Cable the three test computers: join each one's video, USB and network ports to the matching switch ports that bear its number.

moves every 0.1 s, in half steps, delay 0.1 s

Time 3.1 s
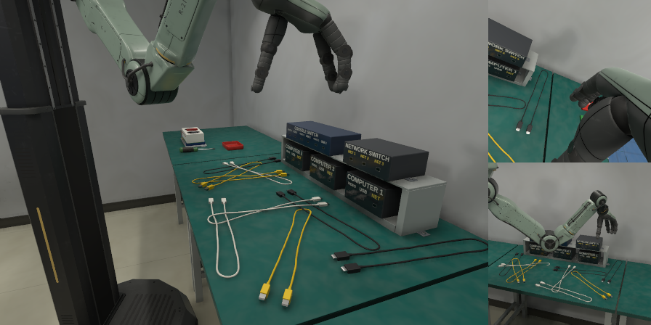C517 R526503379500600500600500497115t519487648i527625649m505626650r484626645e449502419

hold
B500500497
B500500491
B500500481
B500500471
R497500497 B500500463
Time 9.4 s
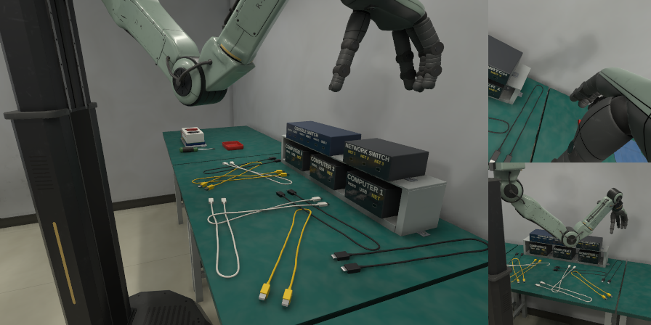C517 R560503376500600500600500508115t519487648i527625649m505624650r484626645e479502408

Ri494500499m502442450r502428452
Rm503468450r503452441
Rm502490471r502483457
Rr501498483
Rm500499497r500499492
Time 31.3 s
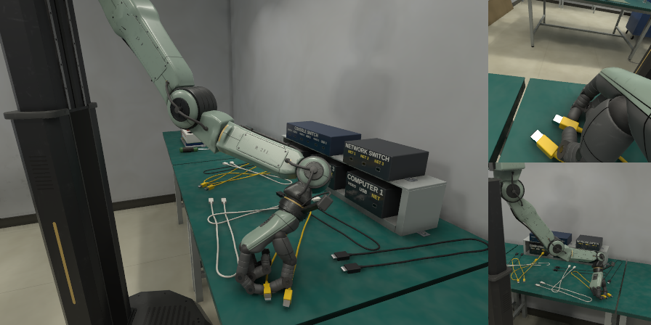C517 R513603362506590458400504495001t522542628i525569631m508554576r486550568e470518428

R508450520499486502500t503519490i504482489m500501499r500501499
R516450531499474502500t502517491i503484490
R522458538498466499500t503518490i504482489
R530468541498460499500t504519489i503481488
R535476543497458501500t504519490i501481488
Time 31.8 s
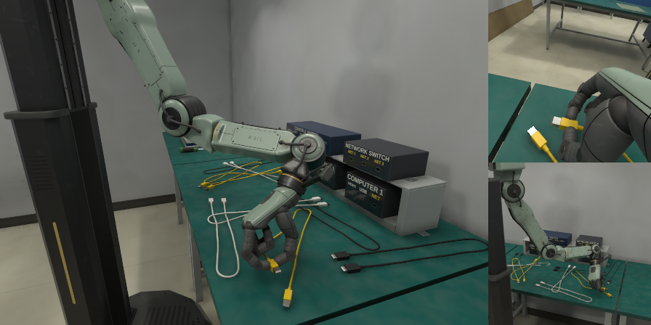C517 R517591369513590459403504478001t521542628i527569631m508555575r486552567e461525437

R539482544499458502500t505519490m500499501
R541484545499458502500i504481488
R541486545498458499500t505517492i503483490
R544490544498458499500t504513494i501487492m500501499
R546490544498460499500i503487492
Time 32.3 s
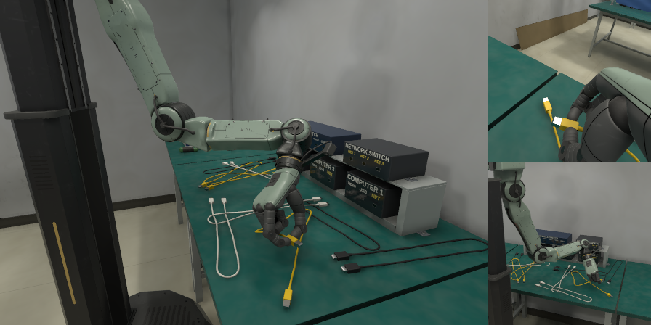C517 R528586381527590467419502441001t520542628i524569631m508554576r486552567e453530445

R546492544500460500500t504509496i502491495
R547494545500458500500
R549496546499458497500i501490495
R549496546499458497500m500499501
R551498546500458500500t502512495i502489494
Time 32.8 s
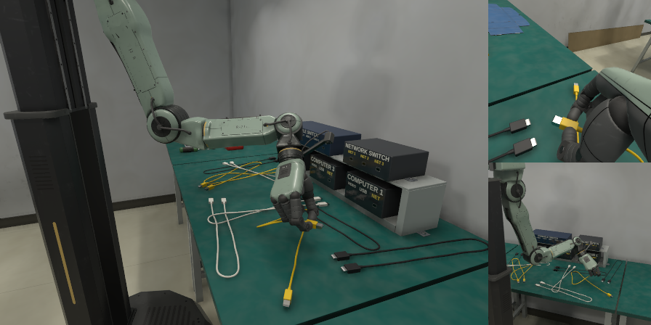C517 R542584394538590479448501414002t522541629i524569631m508555575r486552567e448532450

R553500547500458500500t503514493i503487492
R555502548501458498500t503516492i503485491
R555502548501458498500t503517491i503484490
R557504548499460497500t503519490i503482489
R559508549499460497500
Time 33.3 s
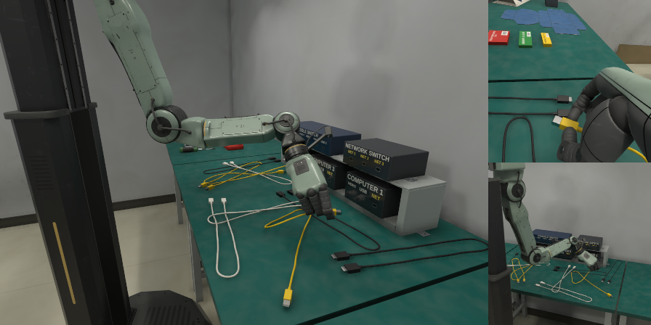C517 R557584408543590495487501401001t522541628i525569631m508554576r486552567e447532452

R563514549500458500500
R569516549500458500500
R568518546501466498500
R563520538501476498500
R552518527501486498500
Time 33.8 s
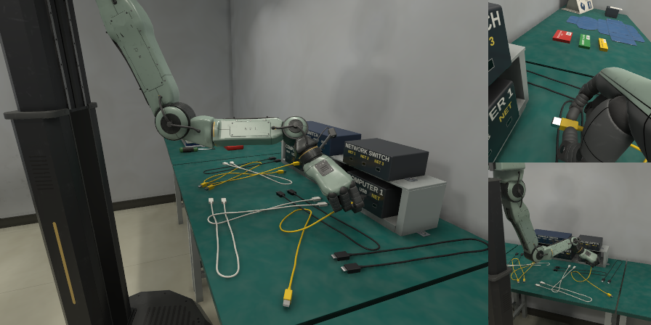C517 R575587423542590510524500403000t521542628i526569631m508554576r486552567e454529452

R539514516
R523510506
hold
R500500500t505516492i502484490
Rt504512495i501487493m500501499
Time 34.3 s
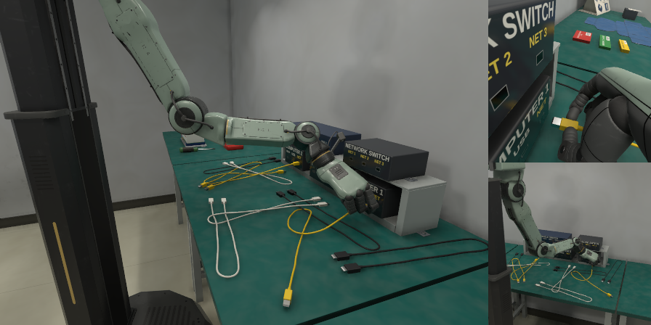C517 R584591427542590513530500405000t521542628i526569631m508554576r486552567e463526452

Rt504508497i502491495r500500499
R500500500i502491495
hold
R502500501t502509496m500499501r500500501
R508500503497498501500
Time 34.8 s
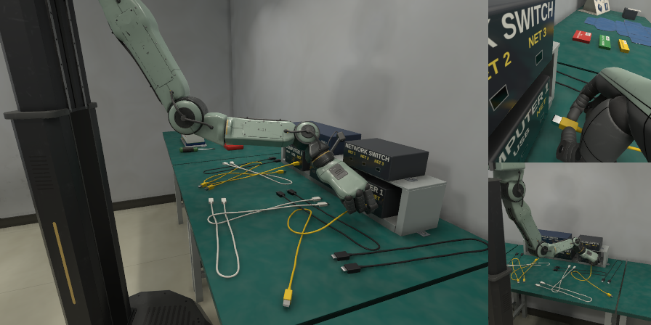C517 R584591427542590513530500405002t523541629i525569631m508555575r486552566e463526452

R512500507497494503500
R514500507
R511500504497498501500
R509500503
R509500503
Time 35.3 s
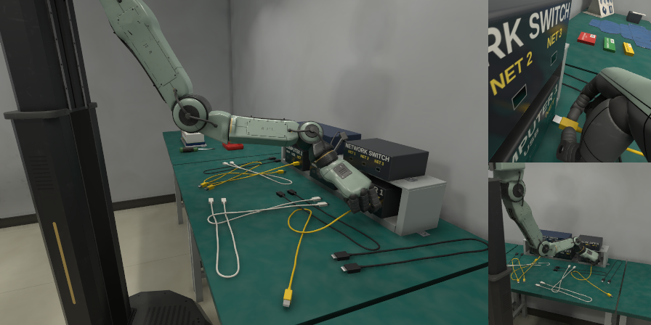C517 R587591428540591512533498405001t523541629i525569631m508554576r486552567e466524453

R509500503
R509498503
R508498503500504500500
R508498503500510500500t502510496
R506498502t503512495i502489494
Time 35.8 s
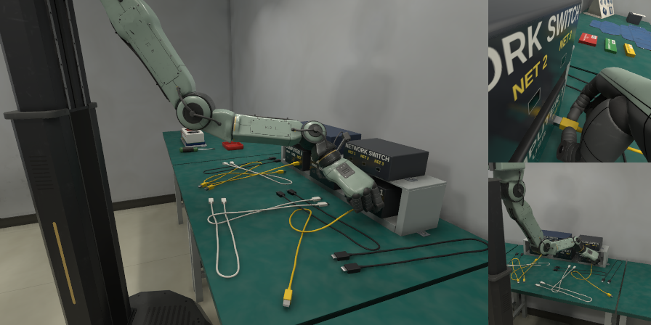C517 R589591429540591511531498405001t522541629i525569631m508554576r486552567e469523453

Rt503514494i502487492
Rt504515493i503485491
Rt504517492i504484490
Rt504518490i502482488
Rt504518491i501481488
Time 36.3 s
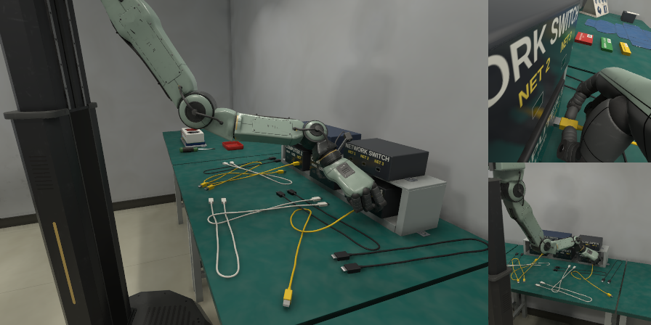C517 R589591429541591510528498404000t522542628i527569631m508554576r486552567e470522453

Ri504482488
hold
Rt505524486i505477484
R506498502t505526484i505475482
R509500503t506526484
R513500505i506475482
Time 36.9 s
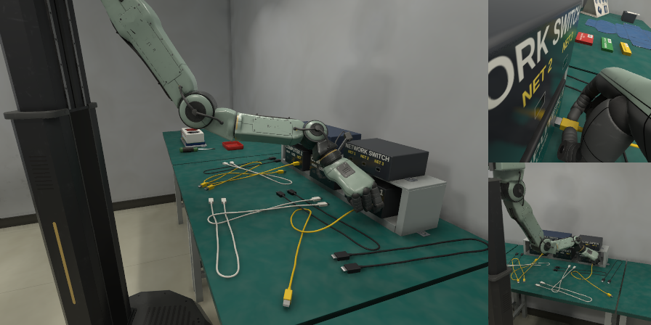C517 R589591429541591510528498404001t521542629i524569631m508554576r486552567e470522454

R516498508
R516498508
R520498509
R523496508
R524496511t505526484
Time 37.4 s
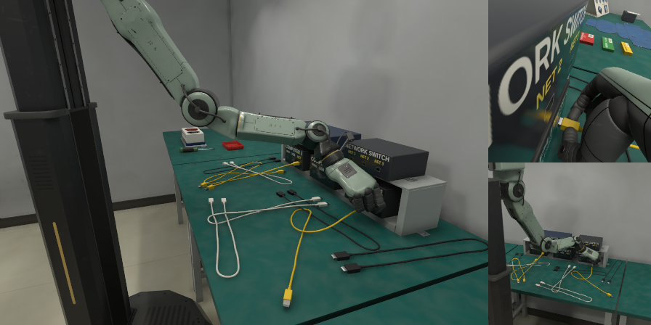C517 R591592429540591510528498404001t521542629i524569631m508554576r486552567e473521454

R518496509
R514494509
hold
hold
R504496506t504516492i504483490
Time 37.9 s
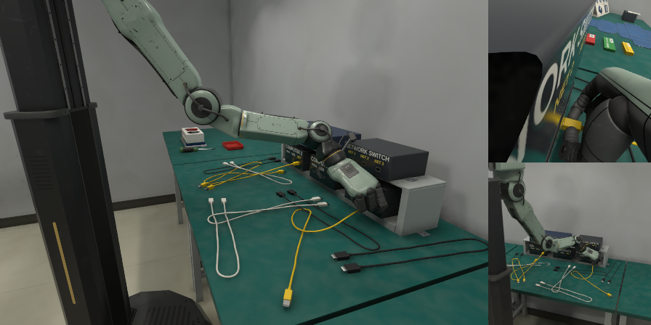C517 R592592430541591510528498404000t520543628i524570631m508554576r486552567e474520454

R499498504500500500500t501503499i501497499
R497500501t500499500i500501500
hold
Rt500499500
Rt500499500i500500499
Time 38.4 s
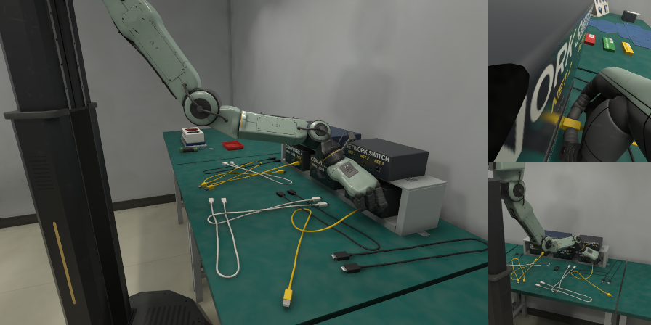C517 R592592430541591510528498404002t520541628i524572632m508554576r486552567e473520454

Rt500496500i499503500
Rt500495500i499504500
Rt500497500
Rt501500500m500499505r500498504
R499500497t502501500i500500499m500498508r500499506
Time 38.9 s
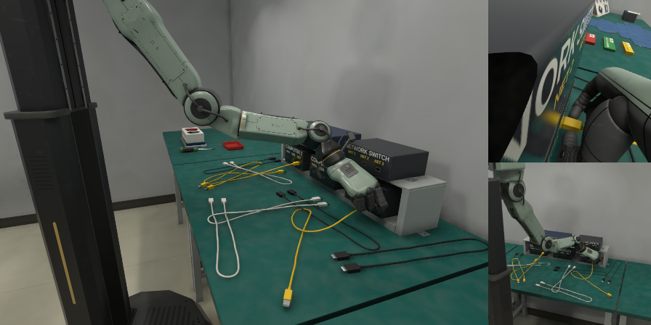C517 R592592430541591510528498404008t520537628i523575631m508554576r486552567e473520454

R499498496m500498509r500499506
Rm500500507r500499506
R500500500m500501505r500499505
Rm500500503r500498505
Rt501500501m500500502
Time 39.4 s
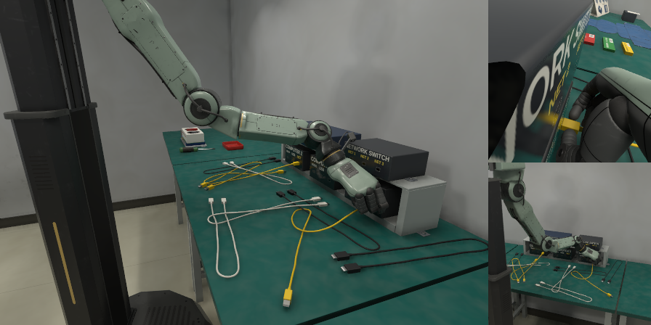C517 R592592429541591510528498404007t521538628i524575631m508552587r486550577e473520454

R494490498t501497501i500502500
R483470494
R470456489i500502500
R457454484
R455460483
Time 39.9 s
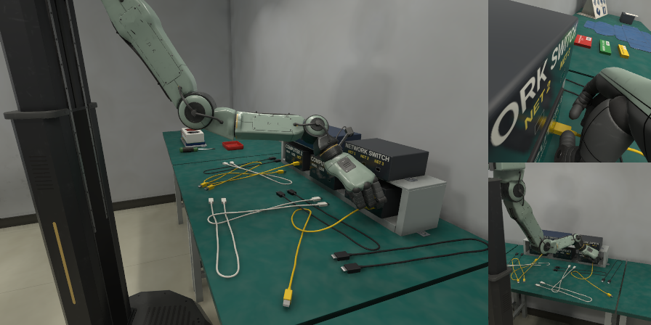C517 R588586428541591510528498404010t522535629i524577631m508552589r486548580e468523453

R464472487
R480484491
R493494495
hold
hold
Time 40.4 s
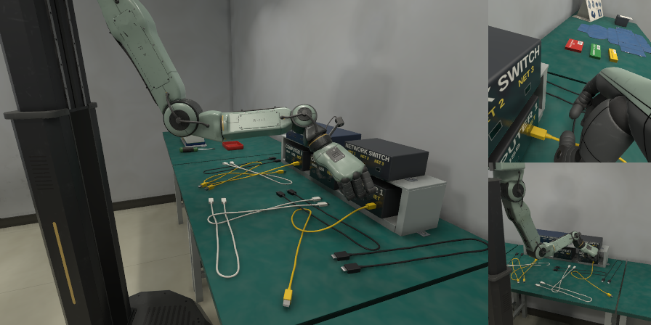C517 R580579425541591510528498404011t522535629i524578631m508552589r486548580e459528453

hold
hold
hold
R501500503
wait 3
B496500500
